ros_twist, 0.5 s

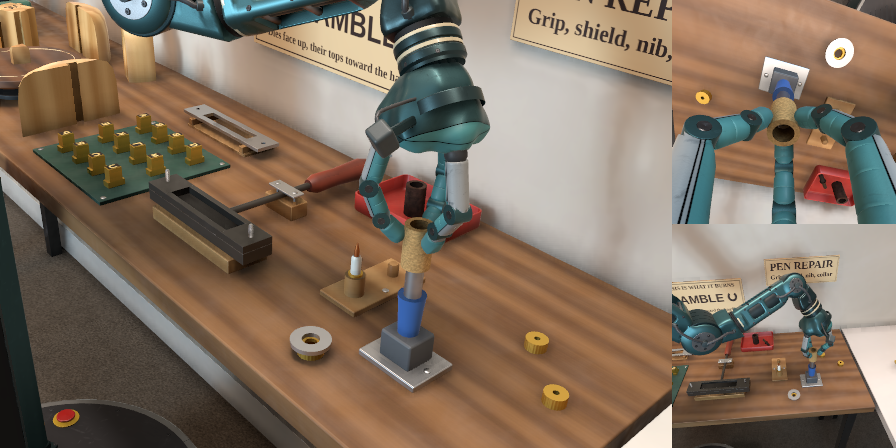R 567 -127 160, -1 0 -100, -65 76 0, 23, tips 0 -20 152, 17 10 152, -17 10 152. Base. Camera 622 -767 507, -18 86 -48, 97 23 5

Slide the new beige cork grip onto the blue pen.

twist: {linear: {x: 0.000, y: 0.000, z: -0.024}, angular: {x: 0.00, y: 0.00, z: 0.00}}
gripper: {position: 0.008}
thumb: {thumb_x: 0.000, thumb_y: 0.000, thumb_z: 0.000}
index: {index_x: 0.000, index_y: 0.000, index_z: 0.000}
middle: {middle_x: 0.000, middle_y: 0.000, middle_z: 0.000}
cmd_vel: {linear: {x: 0.000, y: 0.000}, angular: {z: 0.000}}
